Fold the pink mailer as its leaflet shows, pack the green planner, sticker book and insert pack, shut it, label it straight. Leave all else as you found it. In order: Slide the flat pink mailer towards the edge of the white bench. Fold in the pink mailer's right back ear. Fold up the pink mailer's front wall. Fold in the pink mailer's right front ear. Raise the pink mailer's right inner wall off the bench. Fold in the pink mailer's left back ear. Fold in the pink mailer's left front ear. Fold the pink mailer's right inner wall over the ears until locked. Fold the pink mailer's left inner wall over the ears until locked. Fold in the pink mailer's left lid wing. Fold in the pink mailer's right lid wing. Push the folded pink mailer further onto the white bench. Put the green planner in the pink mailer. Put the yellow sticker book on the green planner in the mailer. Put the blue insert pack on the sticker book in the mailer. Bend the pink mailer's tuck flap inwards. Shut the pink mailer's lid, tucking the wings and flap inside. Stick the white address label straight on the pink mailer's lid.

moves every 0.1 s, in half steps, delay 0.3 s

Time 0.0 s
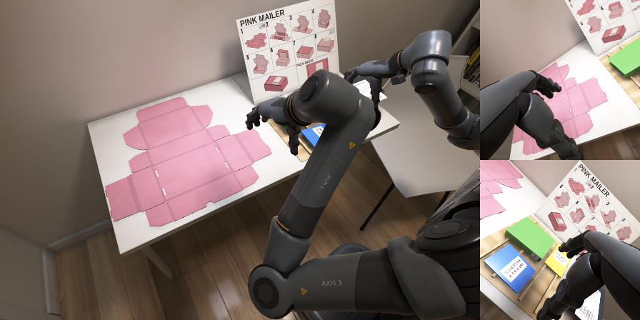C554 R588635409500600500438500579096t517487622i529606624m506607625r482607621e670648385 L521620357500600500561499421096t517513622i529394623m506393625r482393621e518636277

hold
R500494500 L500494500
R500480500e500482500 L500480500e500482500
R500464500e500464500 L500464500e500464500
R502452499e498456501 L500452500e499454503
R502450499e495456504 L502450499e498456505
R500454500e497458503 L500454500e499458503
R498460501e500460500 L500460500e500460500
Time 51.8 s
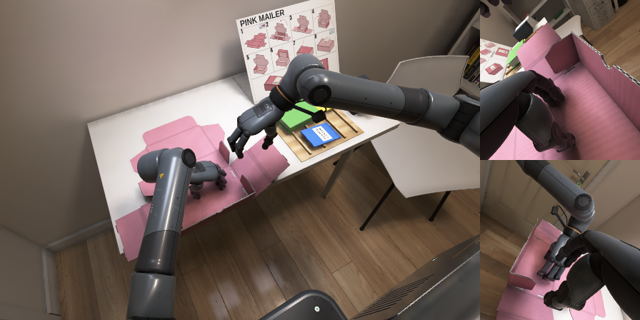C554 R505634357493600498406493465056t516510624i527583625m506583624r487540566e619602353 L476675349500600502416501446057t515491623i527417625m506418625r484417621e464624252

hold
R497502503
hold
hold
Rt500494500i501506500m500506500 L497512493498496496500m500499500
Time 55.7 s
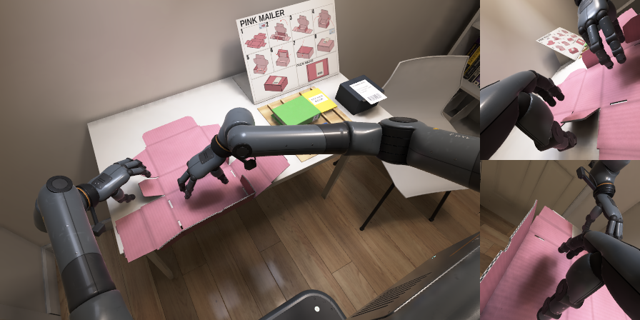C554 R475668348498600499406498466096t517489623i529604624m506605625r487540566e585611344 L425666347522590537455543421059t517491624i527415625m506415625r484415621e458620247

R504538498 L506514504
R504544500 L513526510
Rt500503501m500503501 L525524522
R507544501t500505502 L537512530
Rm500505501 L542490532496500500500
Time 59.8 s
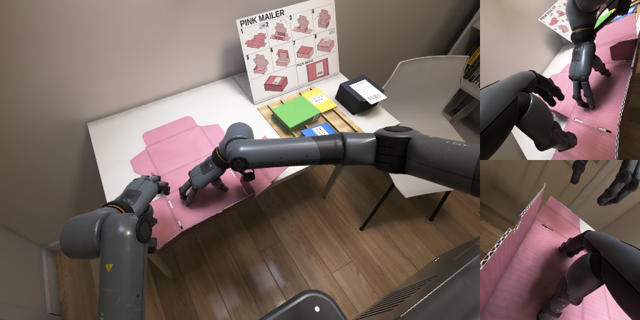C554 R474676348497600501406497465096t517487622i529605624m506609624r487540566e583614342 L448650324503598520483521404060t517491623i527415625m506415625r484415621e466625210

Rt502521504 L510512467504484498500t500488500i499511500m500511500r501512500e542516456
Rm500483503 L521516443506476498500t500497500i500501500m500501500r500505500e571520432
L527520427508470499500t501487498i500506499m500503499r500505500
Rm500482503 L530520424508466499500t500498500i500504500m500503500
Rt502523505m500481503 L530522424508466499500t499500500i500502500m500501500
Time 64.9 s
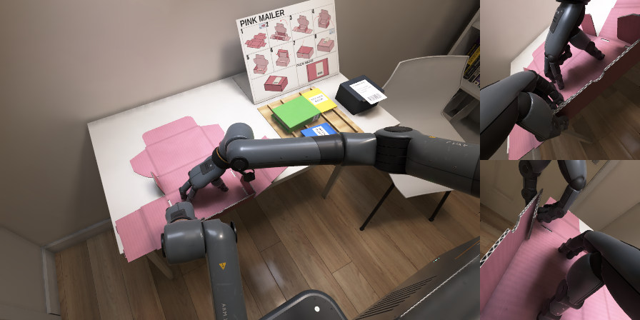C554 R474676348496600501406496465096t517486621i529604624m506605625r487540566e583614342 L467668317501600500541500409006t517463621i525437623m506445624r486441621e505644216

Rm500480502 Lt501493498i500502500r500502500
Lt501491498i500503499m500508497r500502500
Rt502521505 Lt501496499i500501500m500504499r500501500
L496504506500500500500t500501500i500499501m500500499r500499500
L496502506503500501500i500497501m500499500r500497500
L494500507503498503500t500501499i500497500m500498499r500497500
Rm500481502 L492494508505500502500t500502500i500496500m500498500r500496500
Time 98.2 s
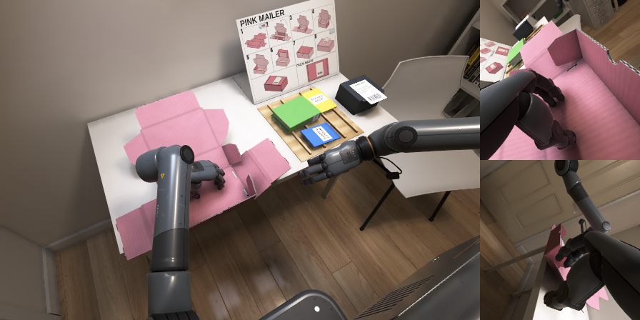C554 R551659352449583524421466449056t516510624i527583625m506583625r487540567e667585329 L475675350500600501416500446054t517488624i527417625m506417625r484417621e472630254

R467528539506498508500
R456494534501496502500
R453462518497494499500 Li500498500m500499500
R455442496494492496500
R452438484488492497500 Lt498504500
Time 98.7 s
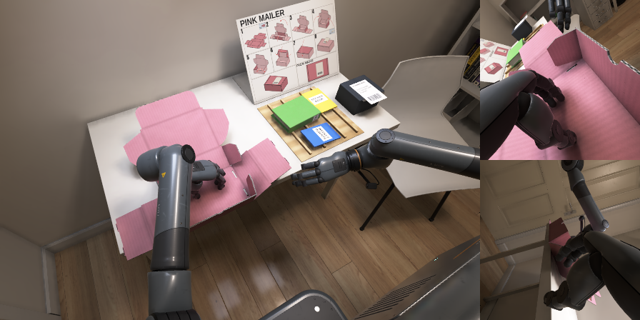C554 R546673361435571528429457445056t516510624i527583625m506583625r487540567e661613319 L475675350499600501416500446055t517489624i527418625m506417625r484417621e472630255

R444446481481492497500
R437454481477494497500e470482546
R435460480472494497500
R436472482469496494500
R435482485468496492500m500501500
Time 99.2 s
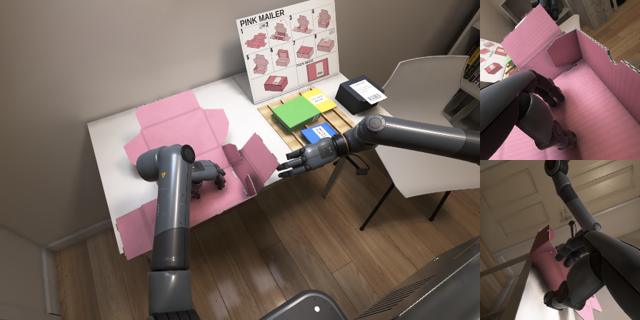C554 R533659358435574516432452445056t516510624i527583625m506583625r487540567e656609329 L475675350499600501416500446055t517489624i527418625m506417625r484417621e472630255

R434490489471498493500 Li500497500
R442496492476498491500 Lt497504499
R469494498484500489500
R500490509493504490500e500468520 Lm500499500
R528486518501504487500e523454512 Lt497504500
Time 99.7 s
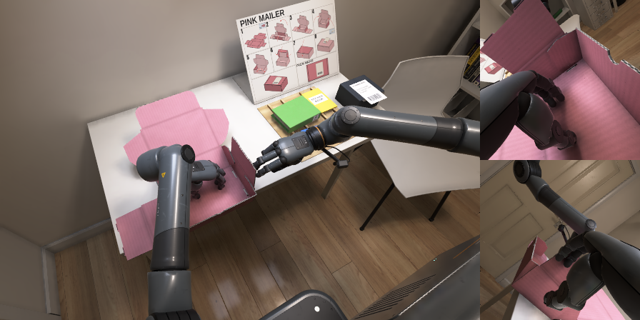C554 R517653353439579493430443457056t516510624i527583625m506583625r487540567e644608340 L475675350499600501416500446055t517489624i527417625m506417625r484417621e472630255

R542482521503504486500e533450505
R542476521503504481500
R531470521502504475500 Lt497504501
R517464519502506471500
R507464517502506469500
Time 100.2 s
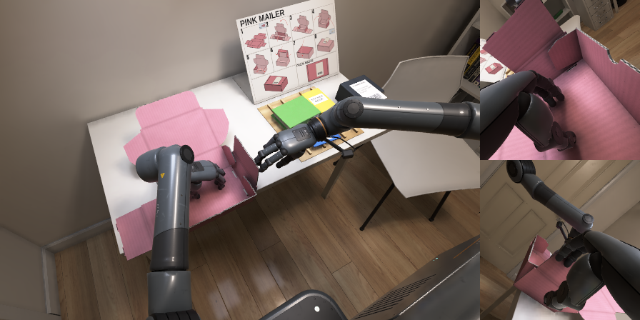C554 R522649355449586492422450461056t516510624i527583625m506583625r487540567e644600344 L475676350500600501416501446056t517489623i527417624m506417624r484417621e472630254

R502468514501504471500
R501478513499504478500
R498490510499504487500 Li500499500
R496498506 Lt497505501i500499501m500500501
hold
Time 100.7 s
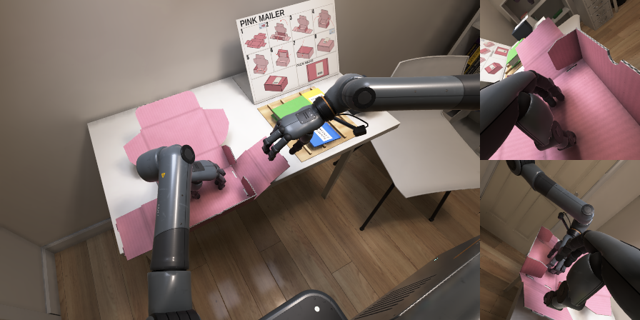C554 R528640359472596496411472465056t516510624i527583625m506583625r487540567e645584349 L475675350500600501416500446056t517489623i527417625m506416624r484417621e472630255

Lt497505500
hold
hold
R493504505
Li500498500m500500499
R493504505 Li500498499
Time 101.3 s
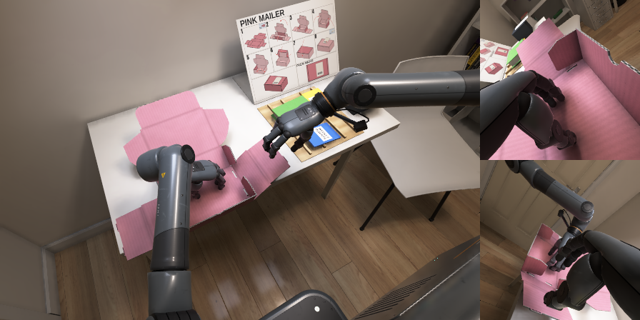C554 R528638360475597496409475466056t516510624i527583625m506583625r487540567e644582350 L475675350500600501416500446056t517489624i527417625m506417625r484417621e472630254

hold
R495504504
hold
R484502503499500498500t500505500i500496500m500495500 L494524496500500496500t499497500i500505500m500505500r500505500
R460498498499504494500 L494516496t500490500i499511500m500510500r501511500
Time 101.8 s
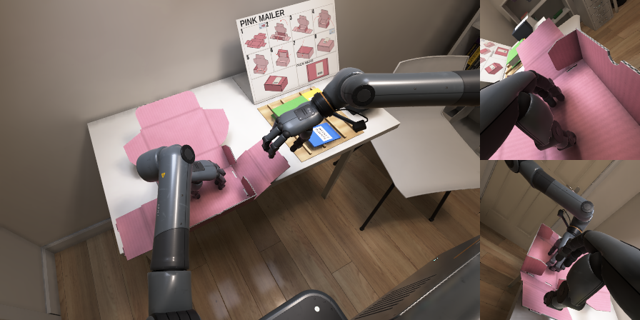C554 R528639360475597496409475466056t516510624i527583625m506583625r487540567e644582350 L475675350500600501416500446056t517490624i527416625m506417624r484417621e472630255

R432496490502506488500i500495500m500495500 L493508494t500489500i499513500m500512500r501512500
R408492483502508484500t501505500r500500499 L492498491t501489500i499512500m500511500r501512500
R397490479501510482500t500501500r500501500 L485492485t501489500i499510500r500505500e499504487
R396494477499512483500t500504500i500497500m500497500r500500499 L470492476t501490500i500504500m500504500r500505500e495502485
R408512479500514485500t500499500i500500499m500499500r500500501 L459496470t500497500i500504500m500503500
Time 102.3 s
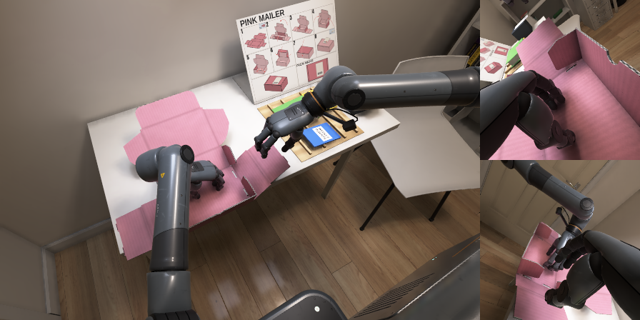C554 R521638359479598497408479468048t516514624i526579625m506579625r487540567e637583353 L474675349500600500416500446044t516486624i526425625m506426624r485427621e471630254

R421542478502514488500m500501500 L453498468500502500500t500496500
R434570479502514490500i500501500m500501500 L456500469t501491498i500506499m500502500
R444588481501514493500m500501500 L465500476500502500500t500499500i500501500
R459596485501510497500e449546483 L478500484t500495499i500503500m500502500
R477602493502506499500r500500499e468546481 Lt499503501i500498501m500500501
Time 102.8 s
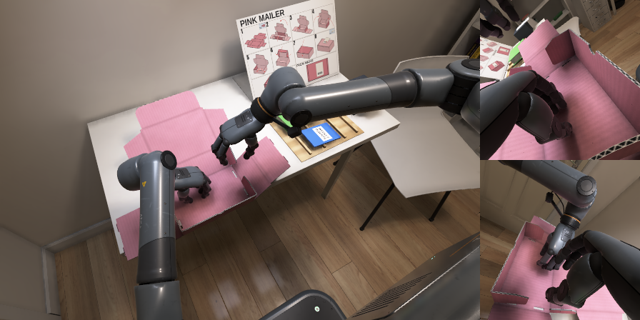C554 R495641354495600498403494478044t517517624i526577624m506577625r487540567e610587359 L466674343501600501415502447023t517474624i525434625m506434624r486435621e469630249

R492602497e480546480
R499592498 Li500498500m500499500
R502574499 L500500500t500501500
R502556499 L499502498
R501540497
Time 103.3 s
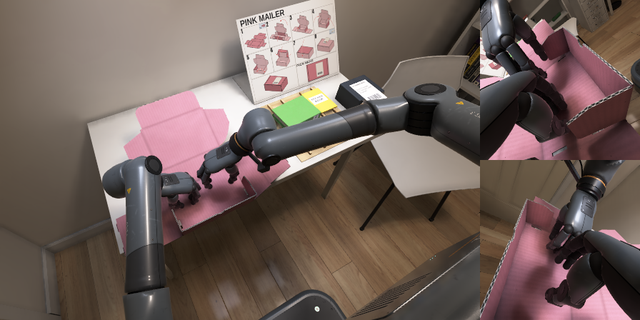C554 R486666351499600500401499486045t517516624i526577625m506578625r487540567e597598355 L460674339501600501415502447019t517471624i525436625m506435625r486435621e467629247

R504542498t500502500
R504546500
R505546502t501504501
Rt502505501
Rt502503501 L496504506
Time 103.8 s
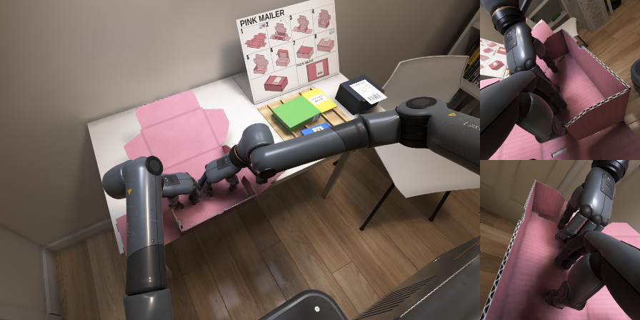C554 R485675351499600501401499486047t516513623i526577625m506577625r487540566e594603352 L461673338501600501415502447020t517472624i525435625m506435624r486435621e467629247

R507546501497500503500t502506500i500498500m500498500r500500499
Rt502509500i500496500m500497500r500500497 L496492506t500505500i500495500m500493500r500495500
L494468507500500500500t500509500i501491500m500488500r499491500
R510544502i500497500r500500497 L489442509503502501500m500487500
Rt502509500i500498500r500500497 L479420511506504504500m500492500
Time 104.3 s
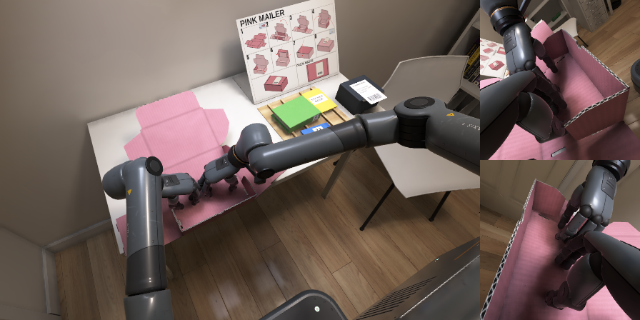C554 R485676351500600501401500486048t516512623i526577625m506577625r487540566e593603352 L461674338501600501415502447020t517472624i525435625m506436624r486435621e467629247

Rt501507500i500499500m500501500r500500497 L465416515509506507500m500499500
Rt501506500m500502500r500501498 L445430519513506510500m500503500
Ri500499500r500501500 L435454522514506511500
Rt501504501m500502500 L435484522512504508500m500502500
Rr500500502 L451504517509502505500
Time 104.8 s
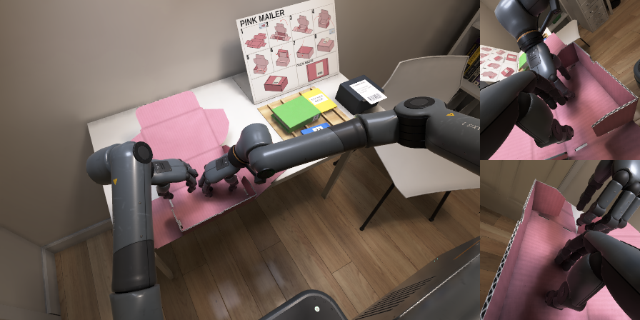C554 R485676351500600501401500486046t516512623i526577625m506574625r487540561e593603352 L457656340498600507413501450039t517480624i526426625m506422624r485426621e463625247

Rt501506501 L472508512
Rt502507500m500499499
Rt502509500i500498500m500498500r500500499
Rm500498500r500500498
Rr500500497
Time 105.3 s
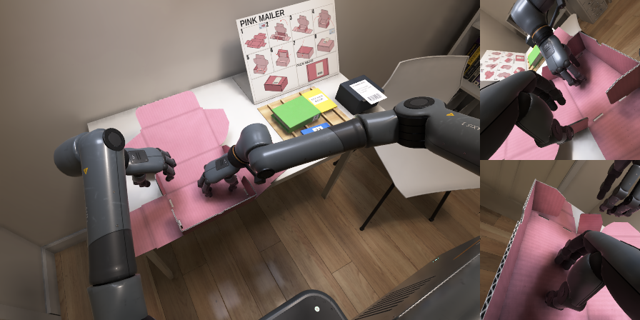C554 R485676351500600501401500486048t515512623i526576625m506577625r487541562e593603352 L444650344491598516412500453038t517481624i526426625m506426624r485426621e459620250

Rr500501498
Rt501507500i500499500m500501500 L494508507
Rt501506500r500500501 L493510509
Rt501505501m500502500
Rr500499502 L494506507
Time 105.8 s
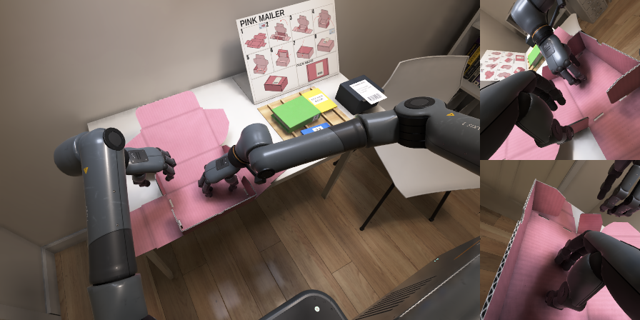C554 R485676351500600501401500486047t516512623i526577625m506575624r487541560e593603352 L444650344491598516412500453038t517481624i526426625m506426624r485426621e459620250

Rr500499502
Rt501507500m500499500
Rt502509500i500498500m500498500r500501500 Lt500499500i500501500m500501500r500501500
Rr500501498 L496510506t500495500i500505500m500505500r500505500
Rt502508500 L492518508
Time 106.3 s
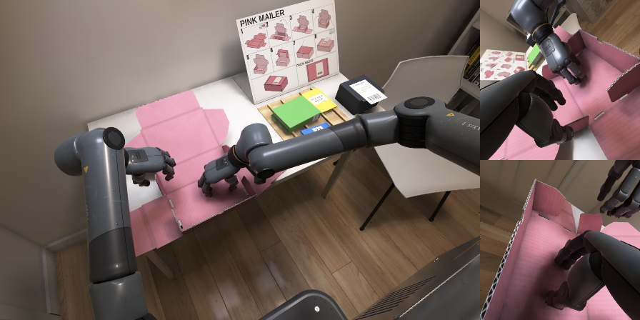C554 R485675351500600501401500486048t515512623i526577625m506577624r487541562e593603352 L443651344491598516412500453038t517481624i526426625m506426624r485426621e459620251

Rt501507500i500498500m500501500 L491528510497500499500t500495500i500505500m500505500r500505500
Rt501506500i500499500 L491534515497500497500t500496500i500505500m500505500r500505500
Rt501505500r500500501 L491540515t500496500i500505500m500505500r500505500
Rm500501500r500500502 L489540516497500499500t500496500i500505500m500505500r500505500
L491534515t500496500i500505500m500505500r500505500
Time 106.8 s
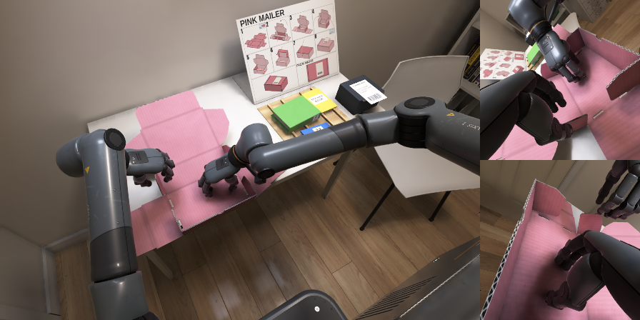C554 R485676351500600501401500486047t516512623i526577625m506575624r487541560e593603352 L443653345491598516412500453029t517476624i526431625m506431624r485431621e460620252

Rt501506501 L492526512497500499500t500495500i500505500m500505500r500505500
Rt502507501i500499500m500499500 L494518507t500495500i500505500m500505500r500506500
Rt502508501r500500499 Lt500495500i500505500m500505500r500506500
Ri500498500 Lt500495500i500505500m500505500r501506500
Rr500500498 Lt500495500i499505500m500505500r501506500
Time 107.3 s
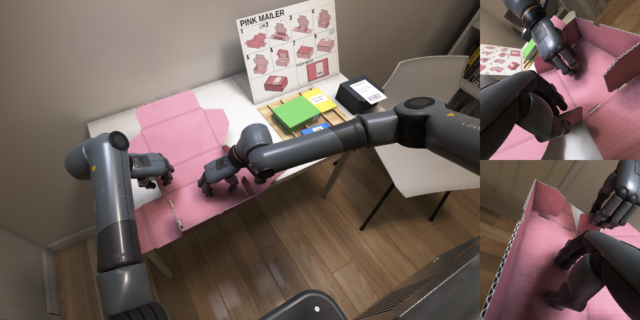C554 R485676351499600501401500486048t515512623i526577625m506576624r487541562e594603352 L442662347492599514412500453015t517470624i525438625m506438624r486438621e461620255

Lt500495500i499506500m500505500
Rt501506500i500499500 Lm500505500r500501499
Rr500500501 Lt501491497i500504498m500501499r500503499
Rm500501500 Lt503479491i499510495m500504497r500504498
Rt501505500 Lt504469484i499515492m500507495r500505498
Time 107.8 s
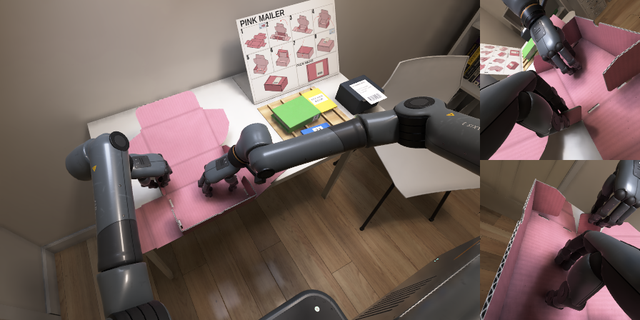C554 R485675351500600501401500486047t516513623i526577625m506575624r487541560e593603352 L442662348493599514412500453001t517464624i524446625m506446625r487446622e461620256

Rr500499501 Li499516492m500508495r500506498
Rt501506500 Lt504470486i499517492m500509496
Rm500499500 Lm500509496
Rt502507501 L498506501503500501500
Ri500498500r500501499 L501508497505500502500t505471486r501507497
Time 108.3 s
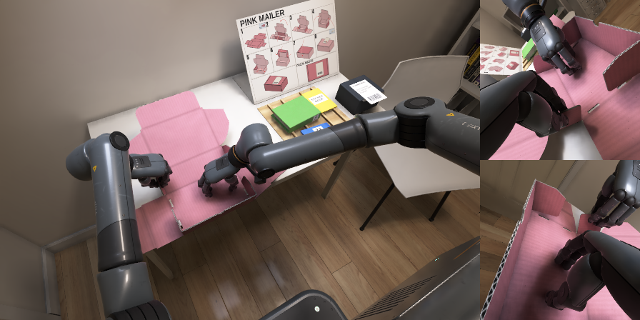C554 R485676351500600501401500486048t515512623i526577625m506576624r487541561e593603352 L442662348493599514412500453000t516461623i524447624m506446624r487446621e461620256

L504510489509500505500
L508514483514500507500
Ri500499500 L511520480517498508500
Rt501506500m500501500 L510526478517498508500
L508530479517500508500r500505498
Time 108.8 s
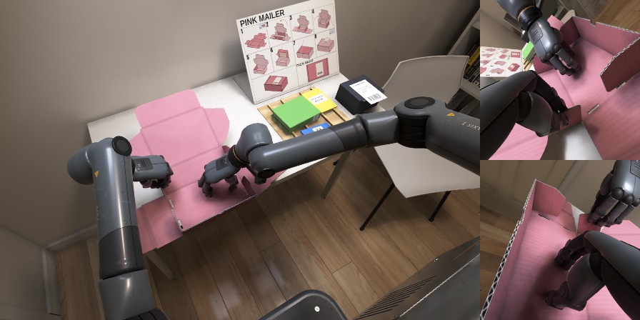C554 R485675351500600501401500486047t516513623i526577625m506575624r487541561e593603352 L443662346490598519411500454000t516461623i524447624m506447624r487447621e461622252

Rt501505500r500499501 L508534479517500508500
L506536480517498508500
L506538480515498509500
Rr500500501 L505540482511500506500
L504542485505500502500
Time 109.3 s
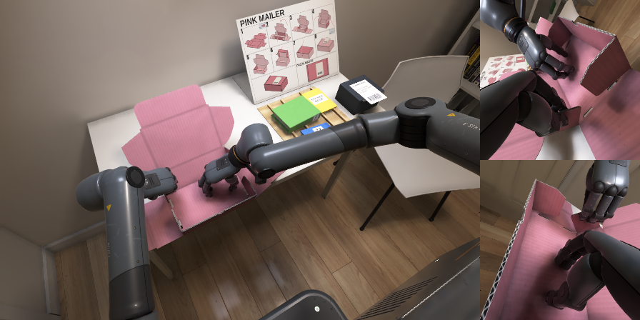C554 R485676351499600501401500486047t515513623i526577625m506576624r487541561e593603352 L446664341481591537411500454000t516461623i524447624m506447624r487447621e466630236

L500538489502498499500
L499534494
L497530497
Lt507471485
hold
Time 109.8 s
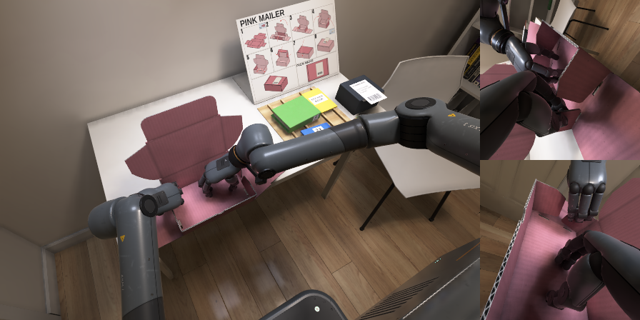C554 R485676351499600501401499486047t515513623i526577625m506576624r487541563e593603352 L449668336475584548412500453000t515461623i524447624m506447624r487447621e472634225

hold
R507524501
R507500501497496503500t502502501i500501500m500502500r500500501
R504460500498492505500t502497501i500503500m500505500r500500503 Lt508471486
R501420502498492505500t501494501i501506500m500506500r500500504
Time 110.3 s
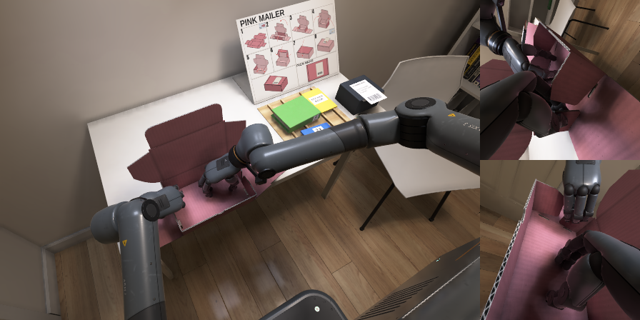C554 R485676351500600501401500486046t515514623i526578625m506576624r487541563e593603352 L449670335475584548412500453000t515461623i524447624m506447624r487447621e472634224

R510404502500492504500m500505500e526448524 L498514501
R521408504502490504500
R534414509502488504500
R548422514502488504500
R561436519503490503500 L498514501
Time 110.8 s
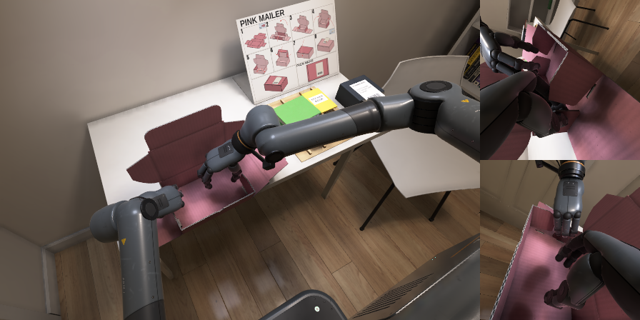C554 R488659351496600500402496480055t516511624i527583625m506582624r487541566e599596356 L449670336475584548412500453000t516461623i524447624m506447624r487447621e472634224

R571454523503492503500
R581474530503494503500
R589490533505496502500e587470488
R591498534505498502500e586468482
R589500535503498503500e584468477
